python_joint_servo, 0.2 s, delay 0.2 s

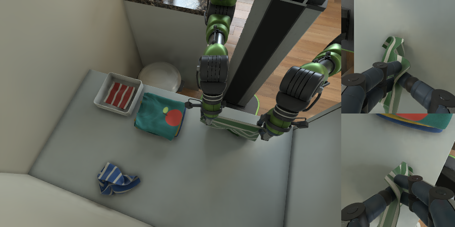R joints -13 -9 120 9 -75 166, 438 -121 172, -5 -2 -100, -88 -47 6, 0, tips 0 -3 145, 12 3 147, -12 3 147. L joints -29 -9 122 -22 -83 -145, 412 81 187, -5 -1 -100, 98 17 -5, 0, tips 0 4 145, 12 -4 146, -12 -4 148. Torso joints 767. Base. Camera 709 -109 831, -32 -20 -93, -43 90 -5
right.servo_j([-0.232, -0.153, 2.089, 0.159, -1.313, 2.895])
right.gripper.move(0.000)
right.move_thumb(0.000, -0.003, 0.145)
right.move_index(0.012, 0.003, 0.147)
right.move_middle(-0.012, 0.003, 0.147)
left.servo_j([-0.503, -0.150, 2.129, -0.386, -1.456, -2.526])
left.gripper.move(0.000)
left.move_thumb(0.000, 0.004, 0.145)
left.move_index(0.012, -0.004, 0.146)
left.move_middle(-0.012, -0.004, 0.148)
torso.move(0.767)
base.move(0.000, 0.000, 0.000)

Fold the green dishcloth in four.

right.servo_j([-0.225, -0.075, 1.925, 0.149, -1.240, 2.898])
right.move_thumb(0.000, 0.026, 0.125)
right.move_index(0.012, -0.022, 0.132)
right.move_middle(-0.012, -0.022, 0.132)
left.servo_j([-0.432, -0.087, 1.983, -0.342, -1.363, -2.567])
left.move_thumb(0.000, -0.026, 0.125)
left.move_index(0.012, 0.019, 0.133)
left.move_middle(-0.012, 0.022, 0.133)
